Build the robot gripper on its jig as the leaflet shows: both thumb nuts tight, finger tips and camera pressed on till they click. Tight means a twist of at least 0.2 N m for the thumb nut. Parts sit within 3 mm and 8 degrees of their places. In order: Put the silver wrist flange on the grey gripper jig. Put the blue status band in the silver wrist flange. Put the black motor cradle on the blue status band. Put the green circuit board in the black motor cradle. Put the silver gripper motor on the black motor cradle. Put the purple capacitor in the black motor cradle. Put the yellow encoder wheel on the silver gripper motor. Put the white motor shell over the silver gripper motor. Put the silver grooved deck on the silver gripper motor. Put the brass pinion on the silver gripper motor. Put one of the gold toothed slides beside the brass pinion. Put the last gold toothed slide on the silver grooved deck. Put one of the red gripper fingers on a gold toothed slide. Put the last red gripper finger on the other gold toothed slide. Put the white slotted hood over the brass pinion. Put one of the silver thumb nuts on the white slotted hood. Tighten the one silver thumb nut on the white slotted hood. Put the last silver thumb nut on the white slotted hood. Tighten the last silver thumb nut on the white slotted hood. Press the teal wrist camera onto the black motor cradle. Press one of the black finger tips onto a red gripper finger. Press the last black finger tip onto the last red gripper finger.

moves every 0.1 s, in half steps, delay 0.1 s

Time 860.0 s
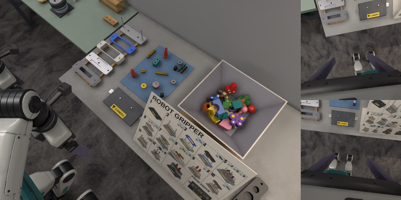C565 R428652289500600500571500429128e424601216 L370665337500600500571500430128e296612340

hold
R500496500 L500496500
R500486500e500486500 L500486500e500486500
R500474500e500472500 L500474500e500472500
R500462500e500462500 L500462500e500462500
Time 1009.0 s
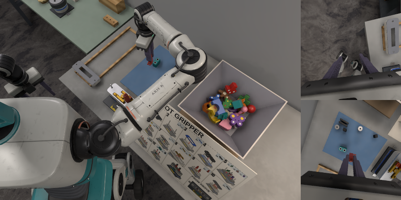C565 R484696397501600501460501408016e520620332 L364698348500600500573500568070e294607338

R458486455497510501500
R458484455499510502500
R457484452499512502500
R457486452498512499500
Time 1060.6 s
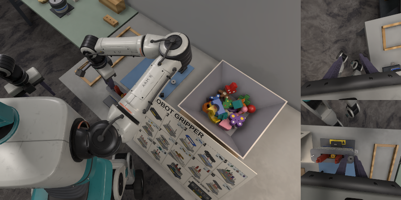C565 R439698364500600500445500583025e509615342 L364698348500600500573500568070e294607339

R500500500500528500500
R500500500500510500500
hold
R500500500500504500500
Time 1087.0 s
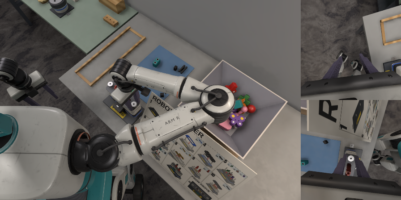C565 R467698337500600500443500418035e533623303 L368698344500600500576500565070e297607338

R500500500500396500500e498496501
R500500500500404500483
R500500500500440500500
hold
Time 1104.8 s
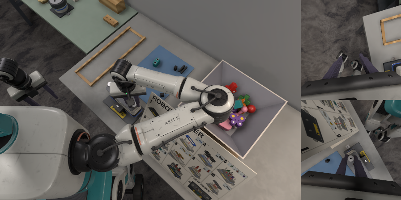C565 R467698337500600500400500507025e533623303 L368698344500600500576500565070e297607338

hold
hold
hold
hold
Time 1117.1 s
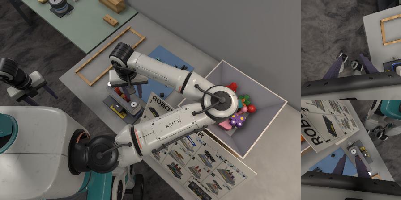C565 R473683346500600500401500485050e533620302 L368698344500600500576500565070e297607338

R550530590501464498500e491498525
R543536595501464498500
R537534599502464499500
R531536600502464499500
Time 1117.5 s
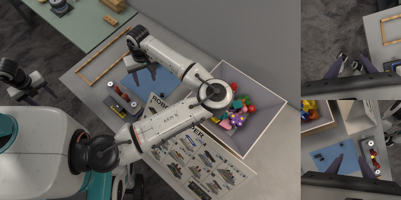C565 R482688363500600499407499462062e531619307 L368698344500600500576500565070e297606338

R527536601502464499500
R524536602502464499500
R524536602502464501500
R524538602502464501500
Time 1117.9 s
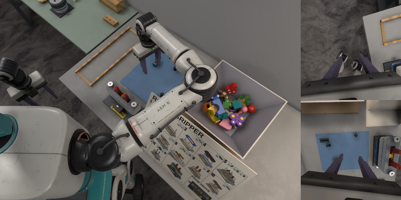C565 R488696388500600499423499436062e521623324 L368698344500600500576500565070e297606338

R523542599502466499500
R520556580503472497500
R514570556504480499500
R509562529504490499500
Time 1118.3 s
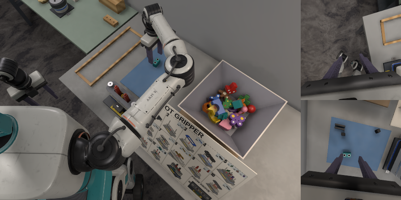C565 R492705405500600498438498421062e511627334 L368698344500600500576500565070e297606338

R503542511
R501522502
hold
R500504500
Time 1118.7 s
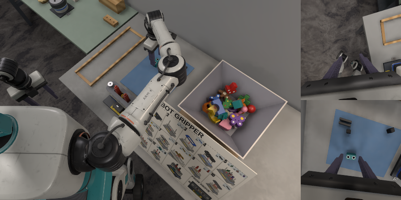C565 R493715409500600500442500419062e507632337 L368698344500600500576500565070e297606338

hold
hold
hold
R498514501
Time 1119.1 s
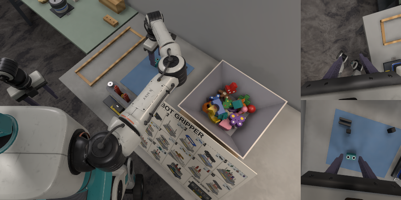C565 R493715409500600500442500419062e507632337 L368698344500600500576500565070e297606338

R495528503500498500500
R496532501
R498526499
R502514501
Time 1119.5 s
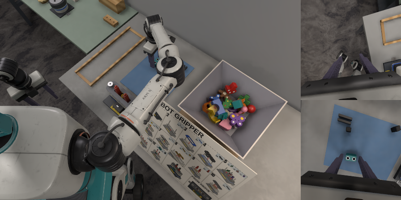C565 R492721409500600500443500418062e505635338 L368698344500600500576500565070e297606338

hold
hold
R498500499500500500460
R500500500500500500460
R500500500500500500460
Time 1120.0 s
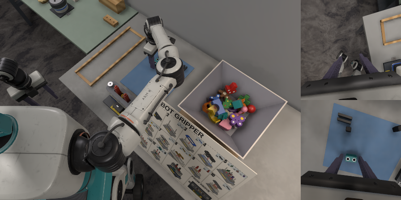C565 R492722409500600500443500418061e505636338 L368698344500600500576500565070e297606338

R500500500500500500460
R500500500500500500460
R500500500500500500490
R500500500500500500490
R500500500500500500490
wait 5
R499482498e504482499
R497462495500498500500
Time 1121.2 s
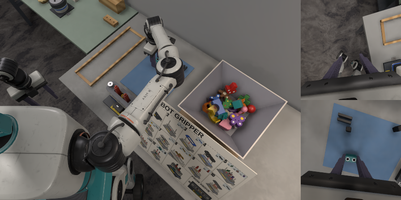C565 R492722409500600500443500418043e505636338 L368698344500600500576500565070e297606338

R488454482500490500500
R475458468500480500500
R470462459498474499500
R469464454498472501500
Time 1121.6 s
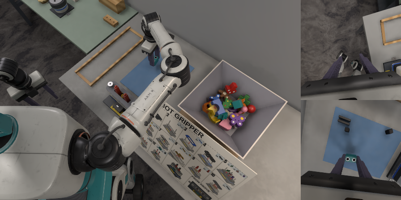C565 R488712404501600501452501412043e512628333 L368698344500600500576500565070e297607338

R467466454498472501500
R465468453498472501500
R465468455500472500500
R466468456500474500500
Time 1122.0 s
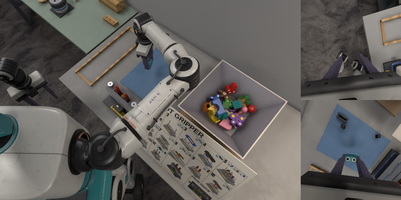C565 R481704394500600500472500404043e517625328 L368698344500600500576500565070e297607338

R467468454498474501500
R467468454498472501500
R467468454498472499500
R465468455498472499500
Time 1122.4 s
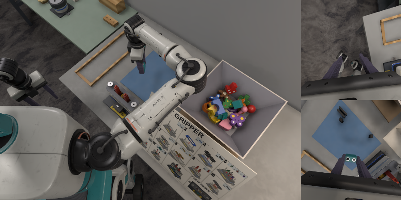C565 R475698385500600501490501401043e520622325 L368698344500600500576500565070e297607338

R466466456498472501500
R467468454498472501500
R467468454498472501500
R466468456500472500500
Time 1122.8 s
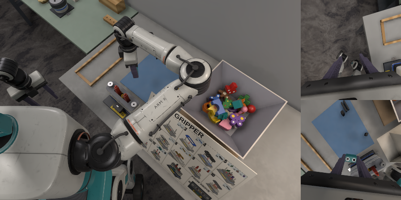C565 R467690373500600500514500401043e522619322 L368698344500600500576500565070e297607338

R467468454500474500500e499480496
R467466454498474501500
R467468454498472501500
R465468453498472499500
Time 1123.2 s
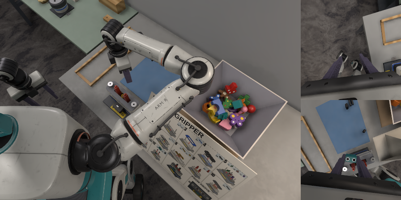C565 R459682363500600500535500406043e522615321 L368698344500600500576500565070e297607338

R465468455500472500500
R465472453500472500500
R464480451498470501500
R464492451498470501500
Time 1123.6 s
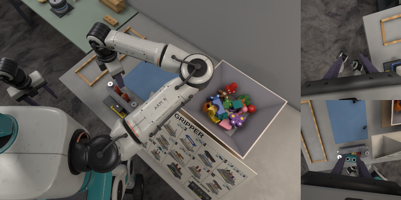C565 R452676353500600500554500416043e520612322 L368698344500600500576500565070e297607338

R465518453498470499500
R468544458500474500500e491510516
R479574471499484502500e492522514
R490594485499492502500
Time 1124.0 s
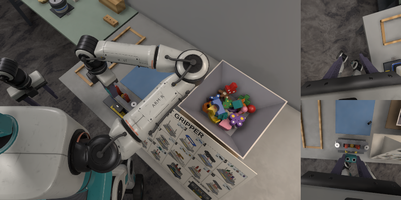C565 R445680344501600500570500428043e518613325 L368698344500600500576500565070e297606338

R496598493
R499590498
R500566500
R500540500
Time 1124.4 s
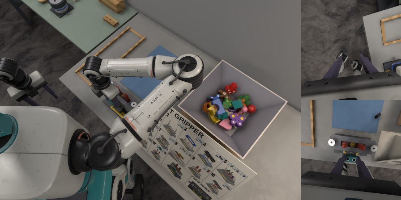C565 R444703341500600499572499431043e517624328 L368698344500600500576500565070e297606338

R500518500
hold
R500500500
R500502500
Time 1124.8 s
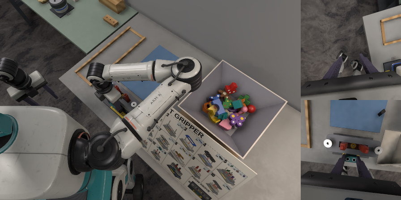C565 R444706341500600500572500431043e517626329 L368698344500600500576500565070e297606338

hold
hold
R500500500
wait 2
R505504504
R511508507
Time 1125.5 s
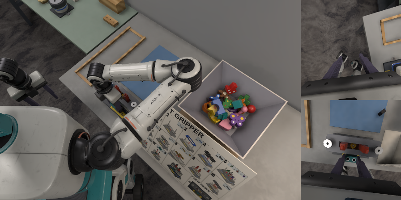C565 R444707342500600500572500431043e517626328 L368698344500600500576500565070e297606338

R509512506
R503512503
R502510501
R500510500
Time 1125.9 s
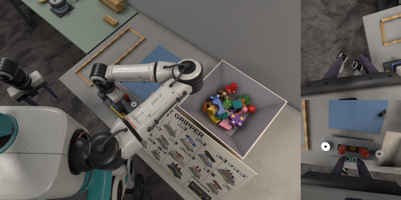C565 R445709343500600500572500431043e518627328 L368698344500600500576500565070e297606338

R500512500
R500516500
R500518500
R500518500
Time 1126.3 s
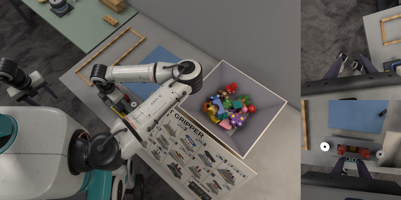C565 R445711343500600500572500431043e518628328 L368698344500600500576500565070e297606338

R500514500
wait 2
R500506500e499498502
R500498500e498492499
R500496500500498500500
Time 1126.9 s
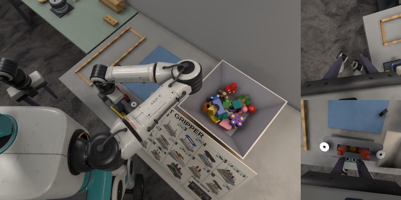C565 R445711343500600500572500431043e517627328 L368698344500600500576500565070e297606338

hold
hold
hold
R500500500
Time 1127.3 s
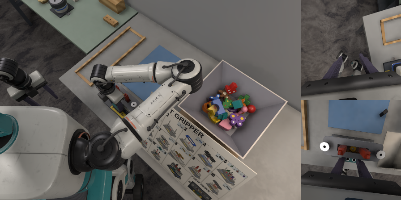C565 R445711343500600500573500431043e517627328 L368698344500600500576500565070e297607338

R500502500500500500513
hold
hold
R500500500
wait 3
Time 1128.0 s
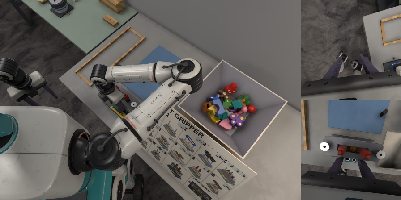C565 R445711343500600500573500431056e517627328 L368698344500600500576500565070e297607338

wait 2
R500482500
R500460500
R500436500
R500416500
